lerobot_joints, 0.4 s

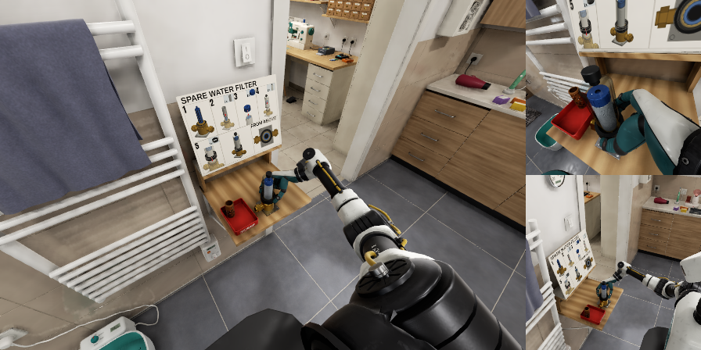R joints 22 42 67 91 -74 -15, 491 -378 65, -12 70 -71, 99 16 -1, 54, tips 15 11 124, 24 81 125, 6 80 125, -10 40 59, -21 40 53. Torso joints 378. Base. Head -35 43. Camera 70 -52 684, 59 -41 -69, -57 -82 1
{"j1.pos": 21.8, "j2.pos": 42.1, "j3.pos": 67.5, "j4.pos": 91.2, "j5.pos": -73.7, "j6.pos": -14.9, "grip.pos": 57, "thumb_x.pos": 15.3, "thumb_y.pos": 11.1, "thumb_z.pos": 124.4, "index_x.pos": 23.8, "index_y.pos": 80.6, "index_z.pos": 125.5, "middle_x.pos": 6.4, "middle_y.pos": 80.2, "middle_z.pos": 125.5, "ring_x.pos": -9.9, "ring_y.pos": 40.0, "ring_z.pos": 58.7, "little_x.pos": -21.2, "little_y.pos": 39.6, "little_z.pos": 53.4, "t1.pos": 377.8, "forward.pos": 0.0, "left.pos": 0.0, "turn_left.pos": 0.0, "pan.pos": -34.5, "tilt.pos": 42.7}

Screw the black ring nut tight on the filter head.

{"j1.pos": -1.4, "j2.pos": 46.9, "j3.pos": 94.4, "j4.pos": 74.7, "j5.pos": -40.6, "j6.pos": 24.5, "grip.pos": 41, "thumb_x.pos": 15.3, "thumb_y.pos": 20.9, "thumb_z.pos": 123.4, "index_x.pos": 23.4, "index_y.pos": 76.8, "index_z.pos": 125.4, "middle_x.pos": 6.3, "middle_y.pos": 76.0, "middle_z.pos": 124.4, "ring_x.pos": -9.5, "ring_y.pos": 40.9, "ring_z.pos": 57.3, "little_x.pos": -21.4, "little_y.pos": 41.2, "little_z.pos": 51.7, "t1.pos": 377.8, "forward.pos": 0.0, "left.pos": -0.2, "turn_left.pos": 0.0, "pan.pos": -34.5, "tilt.pos": 42.7}
